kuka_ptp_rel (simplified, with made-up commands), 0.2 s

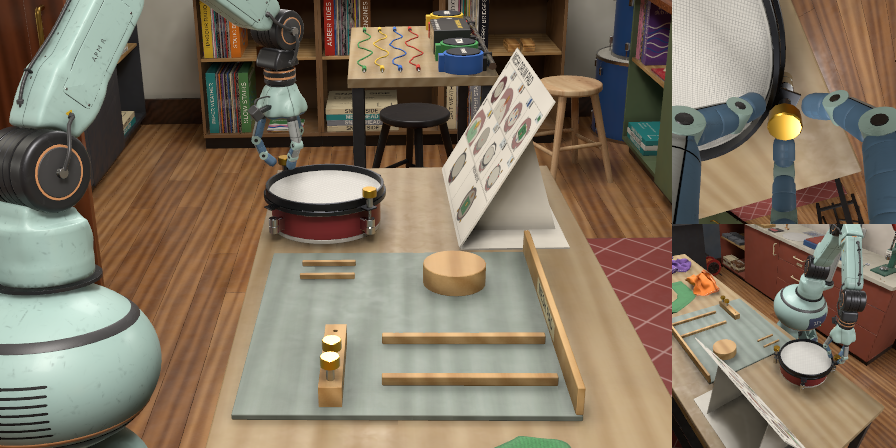R joints 37 28 91 7 53 -74, 420 -316 953, 2 -1 -100, 83 55 1, 32, tips 0 -24 147, 20 12 146, -21 12 146. Torso joints 249. Base. Camera -1341 -509 1538, 92 5 -38, 4 -100 -3

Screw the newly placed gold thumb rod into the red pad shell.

PTP_REL {A1 -0.02, A2 -0.11, A3 0.22, A4 -0.05, A5 -0.39, A6 -23.37}
GRIP(31.9)
